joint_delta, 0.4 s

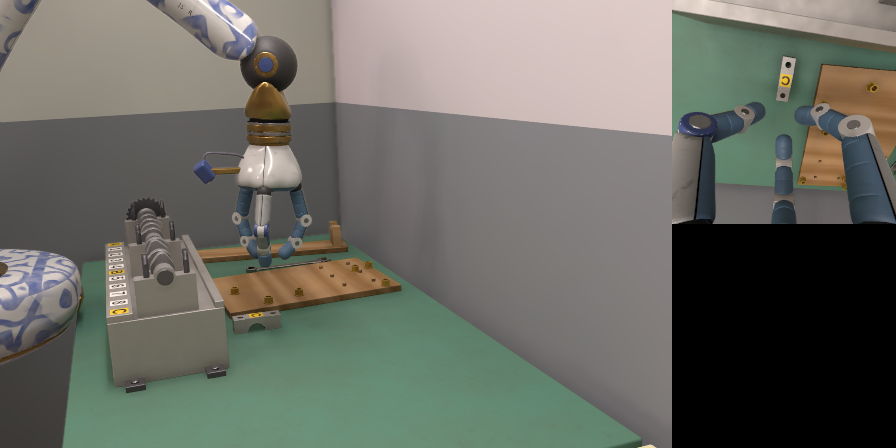R joints 9 29 -8 102 4 53 -87, 488 -116 111, -6 1 -100, 37 93 -1, 32, tips 0 -29 146, 18 10 146, -19 11 146. Torso joints 458. Base. Camera 306 -1027 353, 29 93 -22, 95 -30 -4

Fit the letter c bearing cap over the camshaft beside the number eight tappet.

R495549494558533360575497t500506500i500501500m501499500
